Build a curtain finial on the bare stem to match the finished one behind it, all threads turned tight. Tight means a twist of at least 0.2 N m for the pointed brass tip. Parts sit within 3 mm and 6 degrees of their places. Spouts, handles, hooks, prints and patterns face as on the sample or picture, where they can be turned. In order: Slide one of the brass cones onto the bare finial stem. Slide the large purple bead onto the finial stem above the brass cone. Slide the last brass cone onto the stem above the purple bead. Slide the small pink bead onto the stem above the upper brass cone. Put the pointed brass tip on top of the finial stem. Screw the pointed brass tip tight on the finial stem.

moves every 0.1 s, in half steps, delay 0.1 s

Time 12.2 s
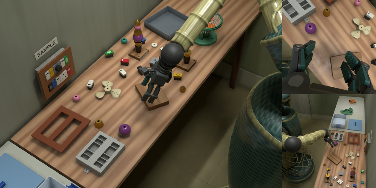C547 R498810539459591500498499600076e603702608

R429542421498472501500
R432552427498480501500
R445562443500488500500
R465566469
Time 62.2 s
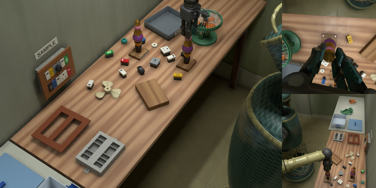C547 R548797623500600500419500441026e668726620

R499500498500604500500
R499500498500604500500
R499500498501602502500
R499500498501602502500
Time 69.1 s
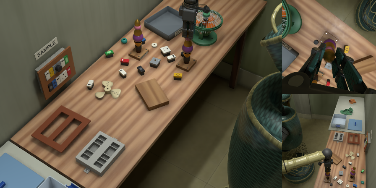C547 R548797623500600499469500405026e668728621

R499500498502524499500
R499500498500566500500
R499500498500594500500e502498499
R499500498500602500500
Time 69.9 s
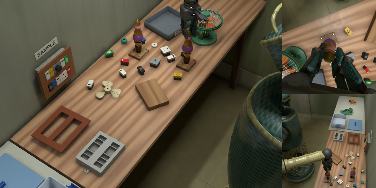C547 R548797623500600500403500477026e668725620

R499500498500602500500
R499500498500602500500
R499500498500602500500
R499500498500604500500
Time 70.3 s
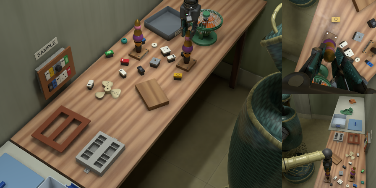C547 R548797623500600500415500553026e667721619

R499500498500602500500
R501500497500604500500e496488495
R501500497500602500500
R501500497500602500500
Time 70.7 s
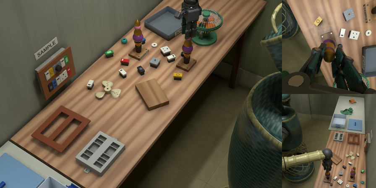C547 R548797623500600500478500598026e667718617

R499500498500604500500
R499500498500604500500
R499500498500602500500
R501500497500602500500e497482493
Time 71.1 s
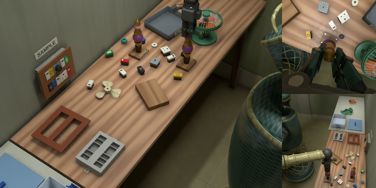C547 R548797623500600500554500584026e666713616

R501500497500602500500
R501500497500604500500
R499500498500604500500
R499500498500602500500
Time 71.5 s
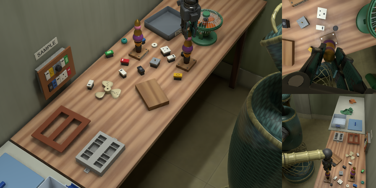C547 R548797623500600500598500521026e664708614

R499500498500602500500
R501500497500604500500e489470485
R499500498500604500500
R499500498500608500500
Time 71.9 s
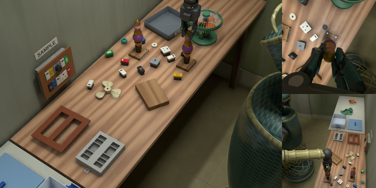C547 R548797623500600500584500446026e662701610

R499500498500604500500
R499500498500568500500
hold
R501500497
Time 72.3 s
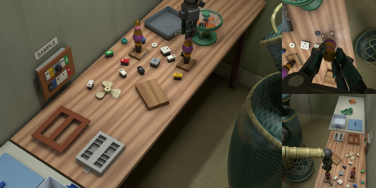C547 R548797623500600500534500406027e659693606

R501500497500502500500
hold
R501500497500502500512
hold
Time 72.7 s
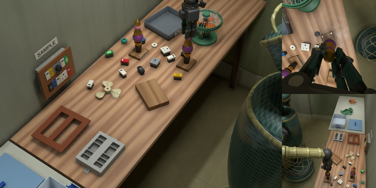C547 R548797623500600500531500405026e658693606

hold
hold
R497498499500492500500
R497498499502458499500
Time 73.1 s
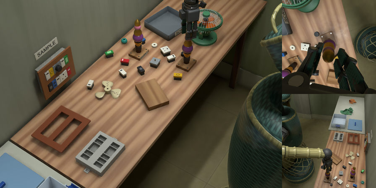C547 R548797622500600500531500405038e659693606

R500500500502422499500
R500500500500406500500e519544524
R500500500500404500500
R500500500500402500500
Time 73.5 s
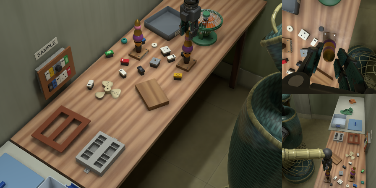C547 R548797623500600500578500438038e661699609

R499500498499410498500
R499498498500446500500
R499500498500482500500
hold
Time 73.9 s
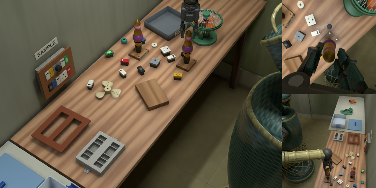C547 R548797623500600500599500486038e663705612

hold
R499498498500500500479
R500498500
hold
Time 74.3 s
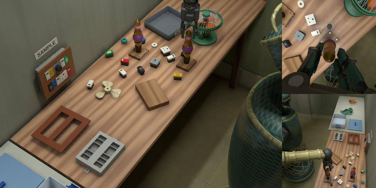C547 R548797622500600500599500486030e663705612

R500500500
R500500500500506500500
R500500500500528500500
R500500500500554500500
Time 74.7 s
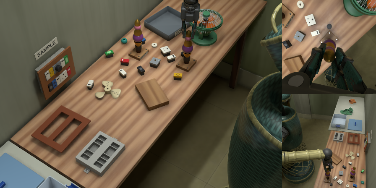C547 R548797623500600500598500482026e663705612

R500500500500566500500
R500500500500564500500e493482490
R499500498502540499500
R500500500502520499500
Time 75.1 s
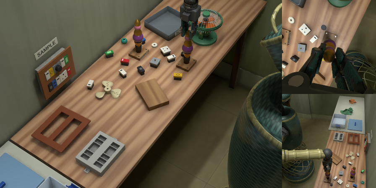C547 R548797623500600500583500444027e662701610

hold
hold
R500500500500502500533
hold
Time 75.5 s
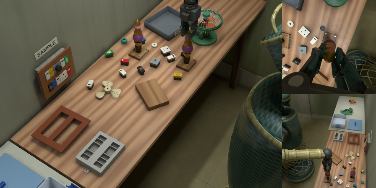C547 R548797623500600500580500440026e661700610

hold
hold
hold
hold
R499494498
